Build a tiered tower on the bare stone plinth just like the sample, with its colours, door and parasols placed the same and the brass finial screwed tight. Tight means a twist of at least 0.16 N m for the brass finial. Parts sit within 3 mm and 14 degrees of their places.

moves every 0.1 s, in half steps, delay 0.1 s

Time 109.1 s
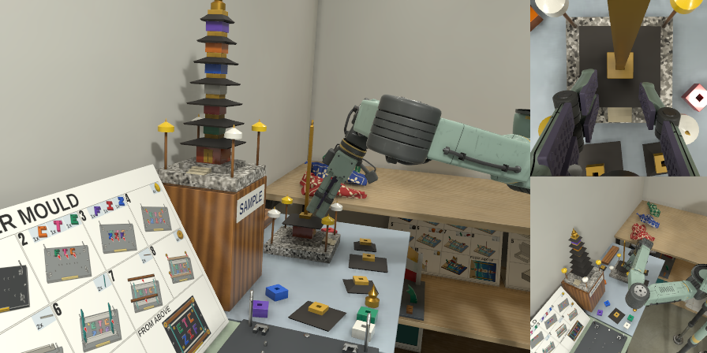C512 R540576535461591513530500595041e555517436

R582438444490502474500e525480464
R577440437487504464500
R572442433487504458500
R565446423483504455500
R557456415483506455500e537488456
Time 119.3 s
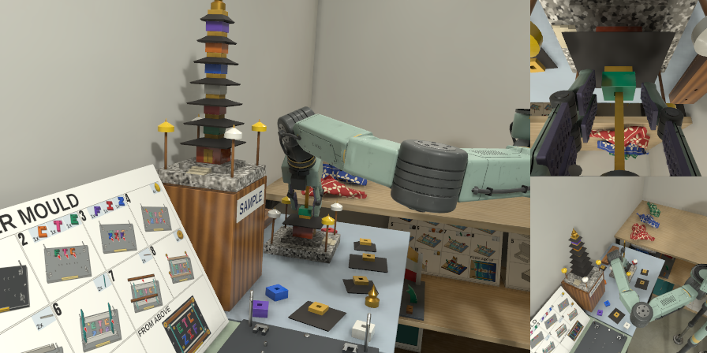C512 R527578537516582554404499530044e560534424

R499490485
R506480471
R530462460498500501500
R554450459492498502496
R572454470473496508500
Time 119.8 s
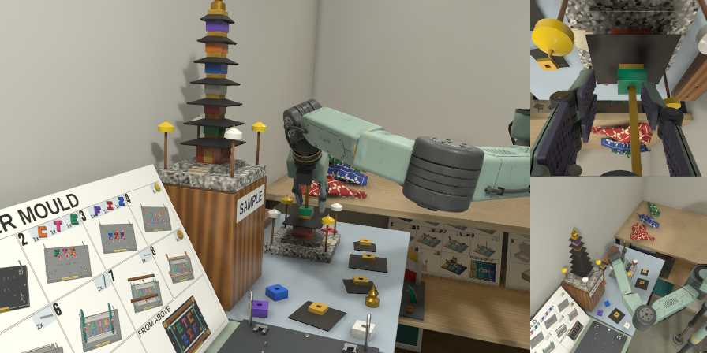C512 R533571529515584553404499529043e565530417

R579468485455496512500
R582484497442496514500
R578500501438496514500e473402583
R572518502438496514500e449456603
R566532504438494514500e434494617
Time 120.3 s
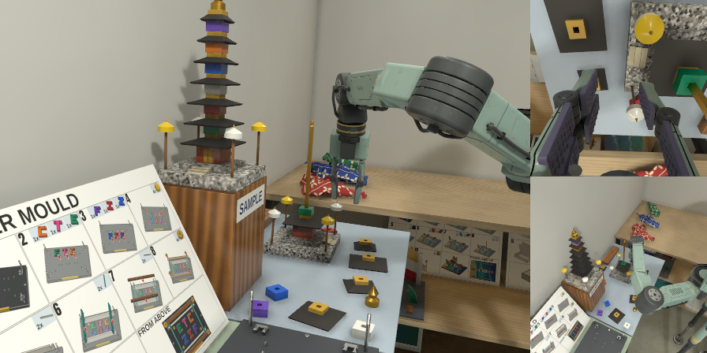C512 R553568527502600508403500525040e562505433

R557546504441494515500e432512633
R549556501442494514500e447506640
R540570496450496510500
R531576490464498508500
R518564487482498504500
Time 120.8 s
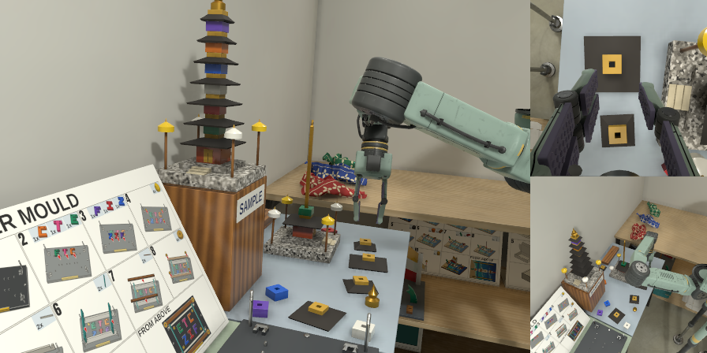C512 R565584527492592462402500521040e550506464

R507548488
R501524493
hold
hold
hold
R497512495502502499500
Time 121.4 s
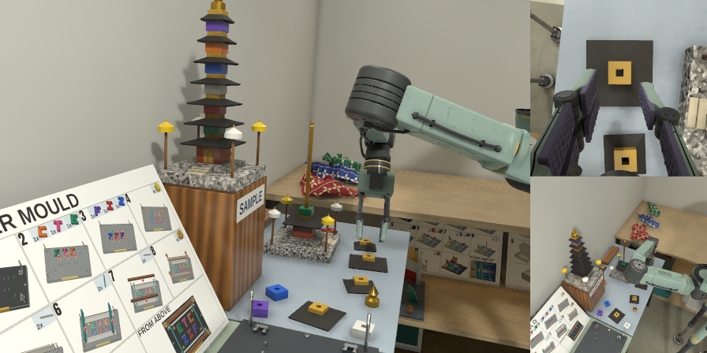C512 R566590525492591460402500520040e548509466

R497524488
R496532486
R496532486500500500494
R497526488
R498516492
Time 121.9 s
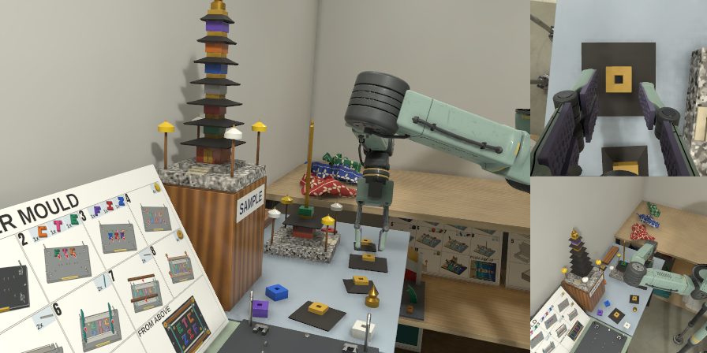C512 R565597522492591460402500521039e548513463

hold
R500502500
hold
R500500500500500500486
hold
hold
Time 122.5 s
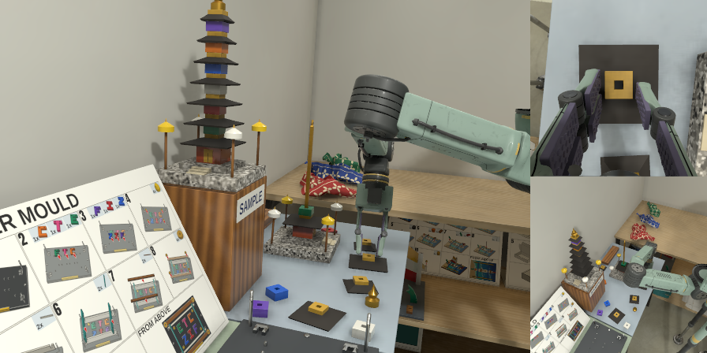C512 R565598521492592461402500521033e547513463

hold
hold
hold
hold
R500500500500500500490
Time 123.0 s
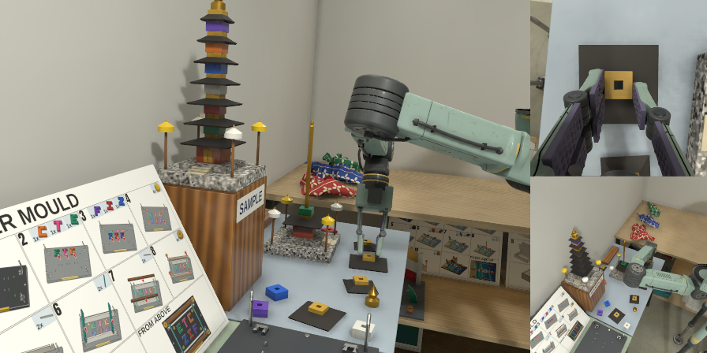C512 R565598521492592461402500521028e547513463

hold
hold
hold
hold
R499482503
R498458505
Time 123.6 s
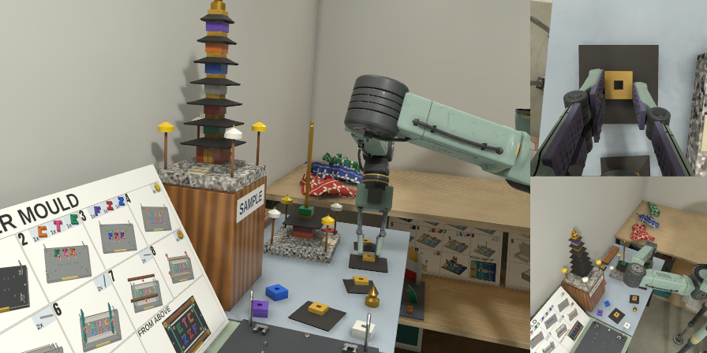C512 R565598521492592461402500521027e548512463

R499428512500506500500
R498404519500516500500
R497394526500530500500
R496398529500544500500
R492400530500554500500
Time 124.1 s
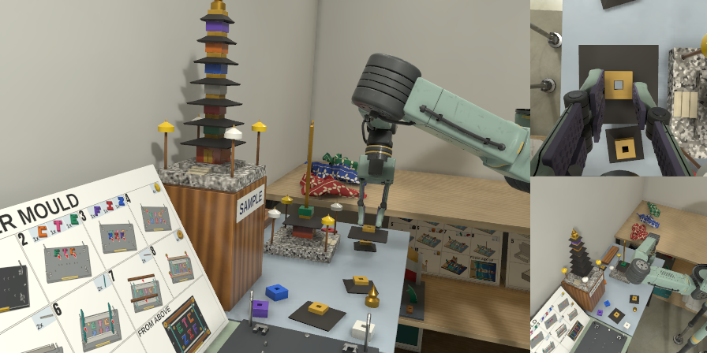C512 R564576526486592463406500535027e552501463

R491404528499558498500
R489408527499560498500
R487410528500560500500
R484410527500560500500
R481410525500560500500
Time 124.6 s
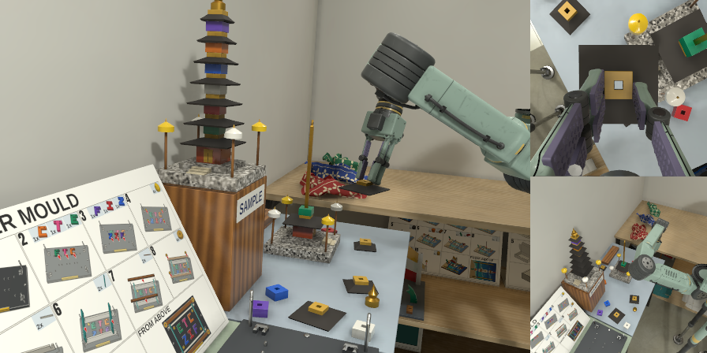C512 R562551533470592476437500578027e555495461

R476412524500560500500
R473414524499558503500
R468412522499558503500
R465412519499558503500
R455414517501558502500e505500482
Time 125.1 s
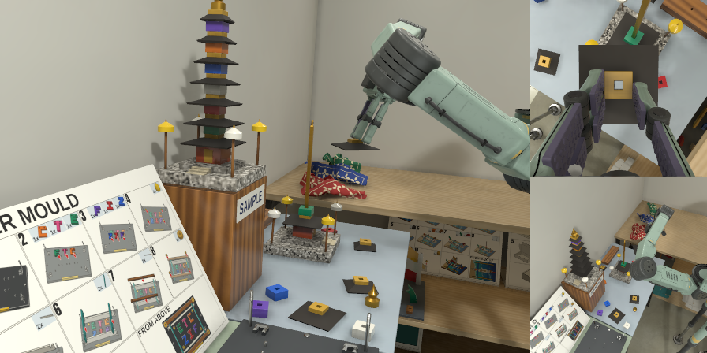C512 R555528539462592495487500599027e556495458

R449420513501556502500e511492477
R432424506501548502500e509496481
R421440497500536504500
R425476491499520503500
R439510487501508502500
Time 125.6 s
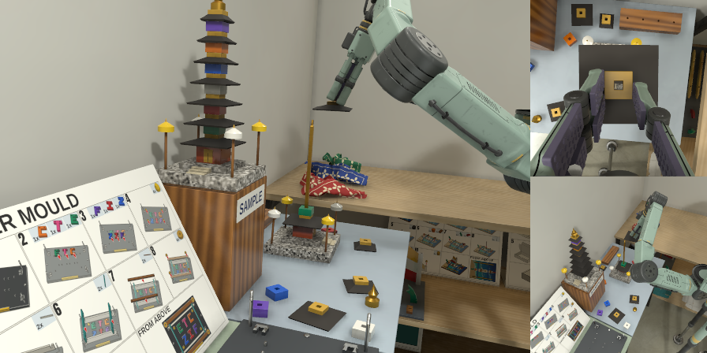C512 R539509541462592511528500596027e557496454

R459532488
R481538491
R495526498
hold
R500500500
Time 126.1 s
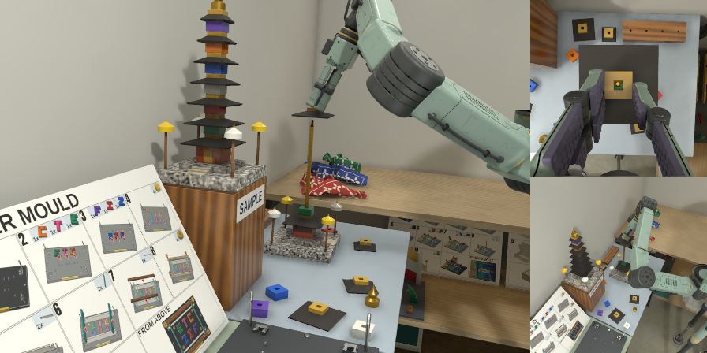C512 R531516539461591512530500596027e555501451

hold
R500502500
R499508498
R499516498498500501500
R499524498
R500526500
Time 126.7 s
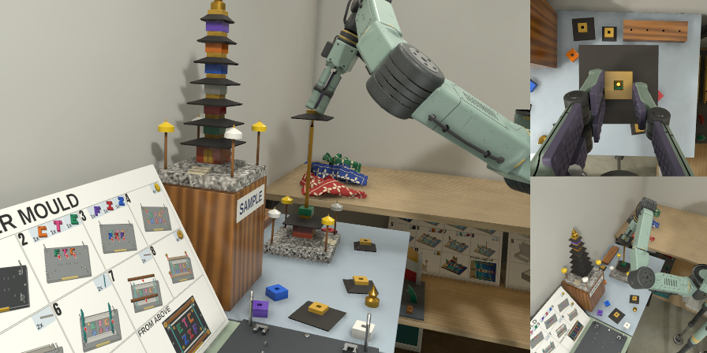C512 R531518539461592511530501596027e555502450

R498526501
R500532500
R500548500
R500566500e499520478
R500584500e503514474
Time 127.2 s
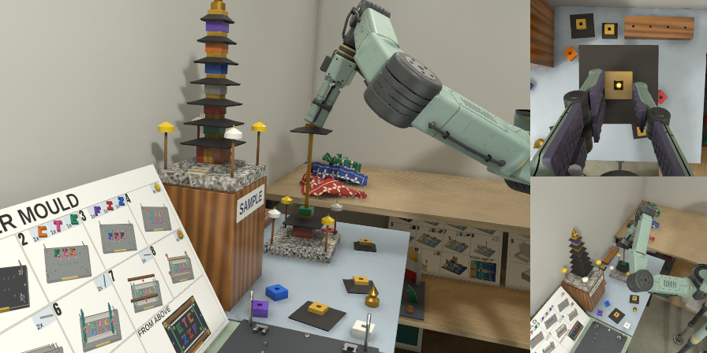C512 R531528539461591511530501596027e554507447

R500598500e499526474
R500608500
R500610500
R500602500
R500590500
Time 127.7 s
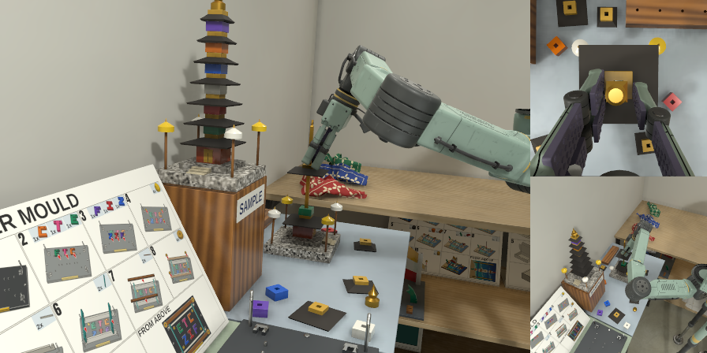C512 R531555539461591511529501596027e552516443

R502574499
R502558499
R500536500
R500520500
R500508500
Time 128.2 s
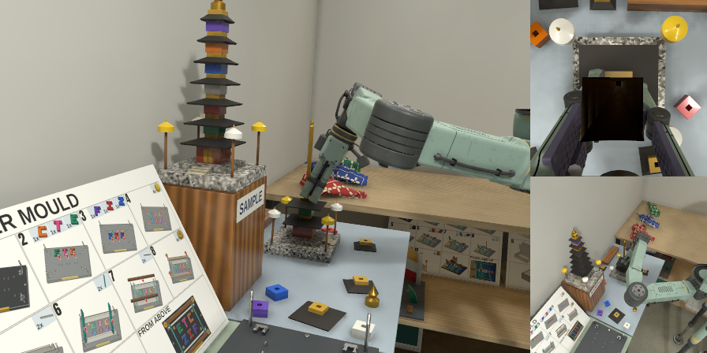C512 R531571539461591511529501596027e551522442

hold
hold
R500500500500500500515
R500500500500500500513
hold
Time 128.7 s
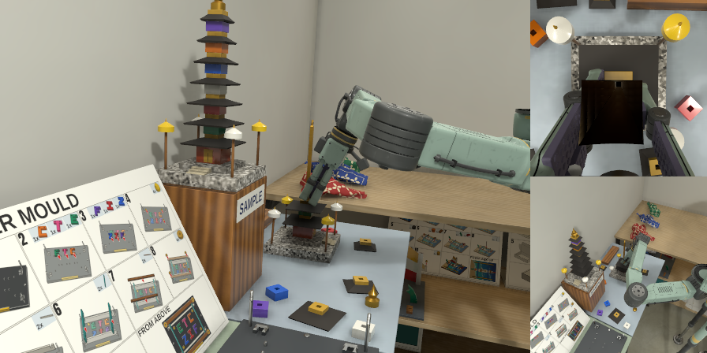C512 R531572539461591511529501596032e551523442

hold
hold
hold
R517496494
R540494490
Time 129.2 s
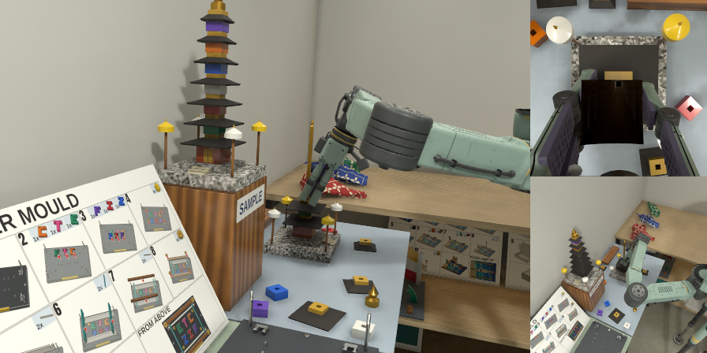C512 R532572538461592511530501596041e551522441

R570494489500492500500e501492506
R592500494499480498504
R603510511499464498500
R599520531499452498500
R577532556500446500500e476458637
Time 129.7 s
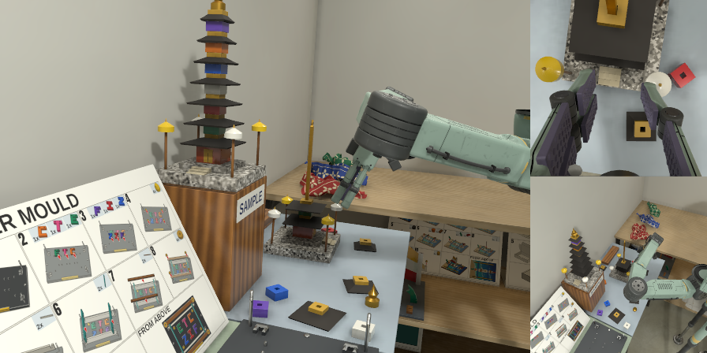C512 R555573540460592502507500600045e548517453

R554540576500444500500e488456654
R523544591499444503500
R497544597500448504500
R475548592500456504500
R464552579500468504500
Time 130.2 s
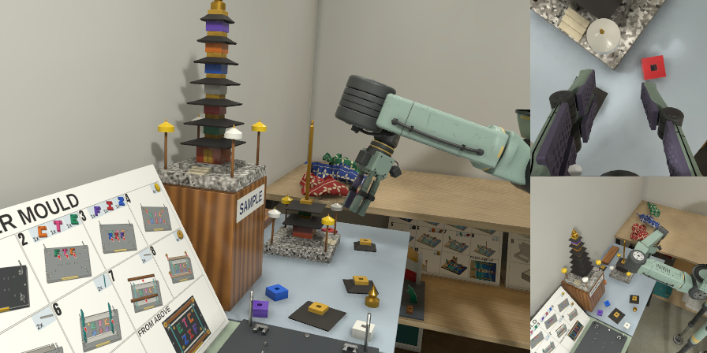C512 R559584562461590482460501592045e547514491

R465548552501484502500
R473538526
R484522508503500501500
hold
hold
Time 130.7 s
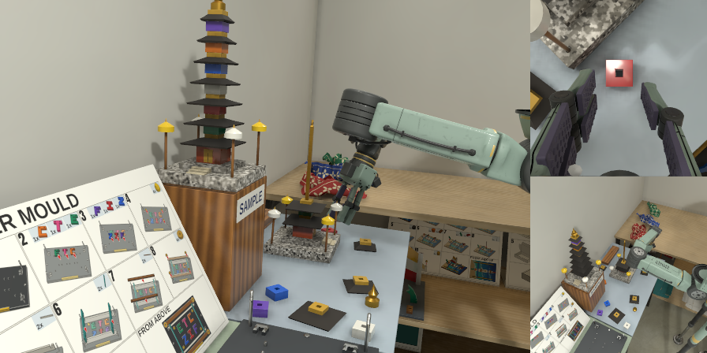C512 R553593569461590479453500588045e548520499

hold
R492510497
R486522493
R482532491
R485534492500500500494
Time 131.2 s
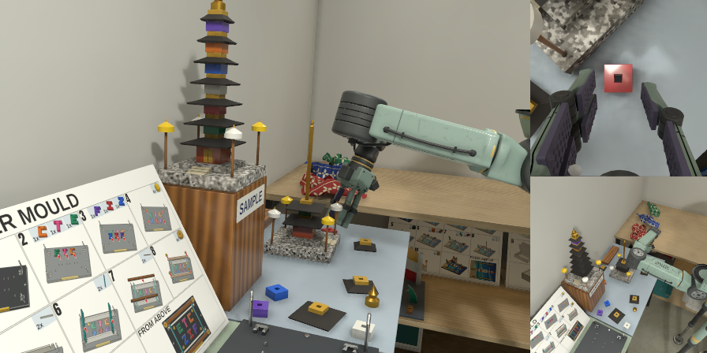C512 R551596568461590479453500588045e547521497

R489524494
R494516496
hold
hold
R500500500
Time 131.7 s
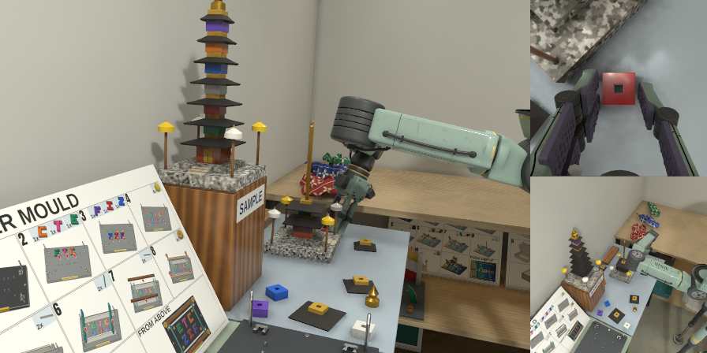C512 R549600567461590479453500588039e547523496

R500500500500502500486
hold
R500500500500500500500
hold
hold
hold
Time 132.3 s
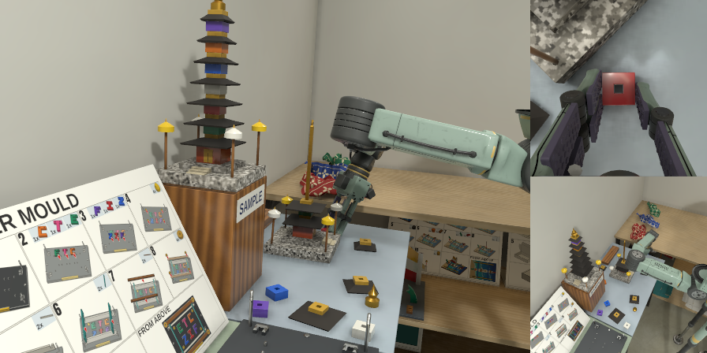C512 R549600567461590480453500589032e547523496

hold
R500500500500500500490
hold
hold
hold
hold
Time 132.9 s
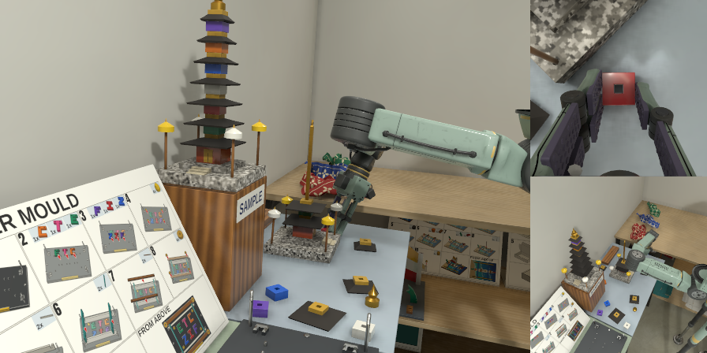C512 R549600567461590480453500589031e547523496

R498482501
R496460500
R489430501500502500500
R483410501500508500500
R476394500499518503500e507450472
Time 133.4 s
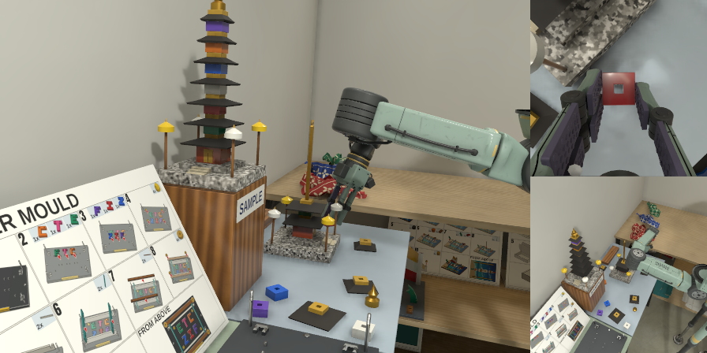C512 R547587568461590481456500590031e547516494

R473390499499526503500
R469390495499532503500
R467388491499536503500
R467392487498536501500
R468392484498538501500
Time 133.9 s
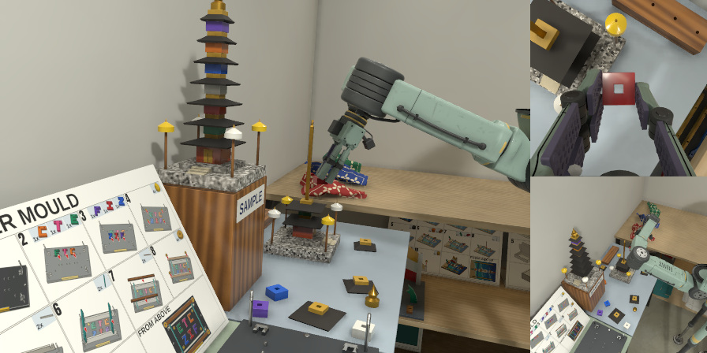C512 R540558566455589493484500599031e550503481

R467392478498536501500
R468392471500536500500
R471394463500536500500e513484434
R473396453499538498500e513490434
R477402442499532498500e515492433
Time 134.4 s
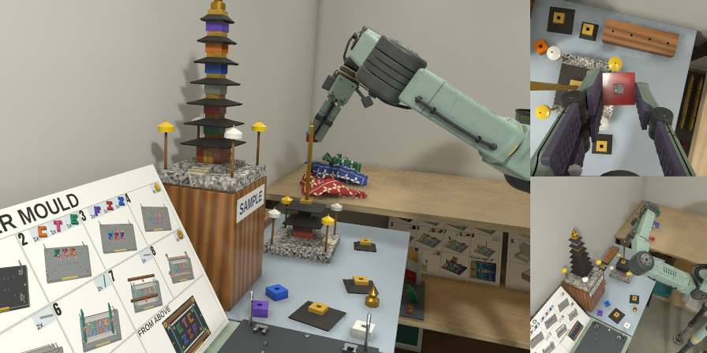C512 R532530558456589508517500598031e554496465

R483410431499524498500
R494436426499514498500
R500462429
R503496450498502501500
R502516472
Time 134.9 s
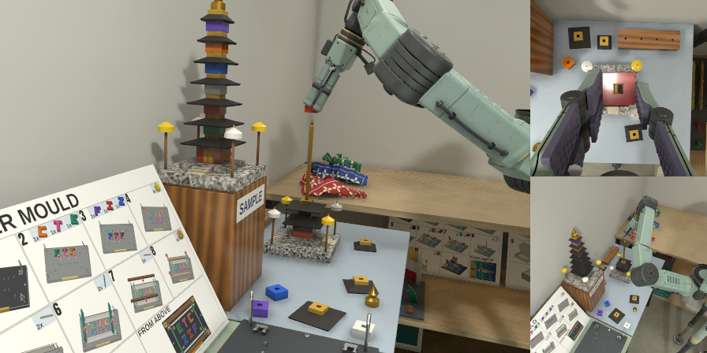C512 R530515540458590514530499595031e558496449

R502518490
R501508497
hold
hold
R498508501
R498516501
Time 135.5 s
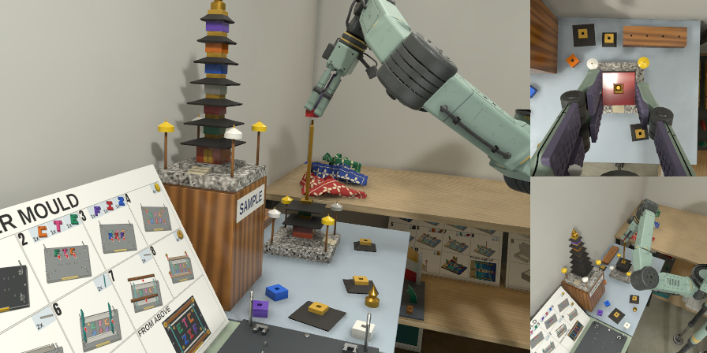C512 R531518539458590513530500595031e558497447

R498522501
R500524500
R499526498
R499530498
R500542500
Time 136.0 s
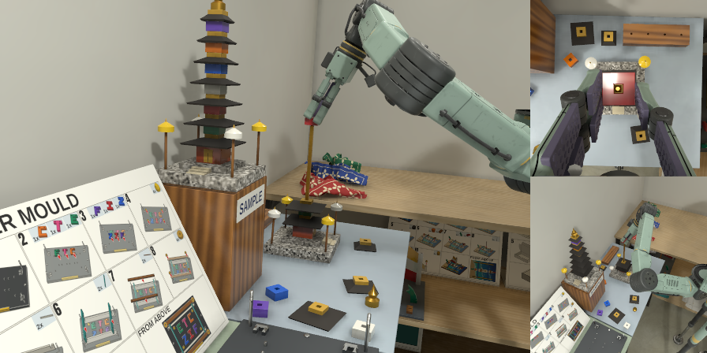C512 R530524539458590513530500595031e557500446

R500558500
R500576500
R500590500
R500600500
R500604500e486552489
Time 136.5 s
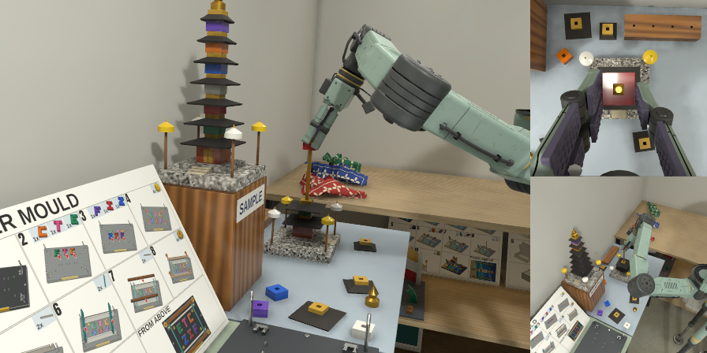C512 R530543539458590513530500595031e555509442

R500594500e487550491
R500586500
R500566500
R500552500
R500536500
